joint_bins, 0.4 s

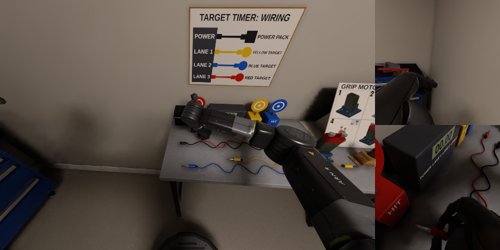R joints 81 16 -81 85 -130 102 -22, 570 -49 32, 36 34 -87, 12 -94 -32, 2, tips 17 35 106, 18 59 107, 6 44 64, -10 43 57, -22 42 51. L joints 66 102 -23 138 49 -96 118, 362 482 376, 78 16 -60, -9 -93 -36, 96, tips 15 12 123, 21 -106 124, 4 -106 125, -13 -107 122, -28 -104 102. Torso joints 256. Base. Head 0 38. Camera 114 2 501, 74 0 -67, 0 -100 0

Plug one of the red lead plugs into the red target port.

138 113 115 90 139 119 139 0 128 128 128 128 128 128 128 128 128 128 128 128 128 128 128 128 128 127 129 127 128 129 255 128 128 128 128 128 128 128 128 128 128 128 128 128 128 128 129 128 128 128 128 128
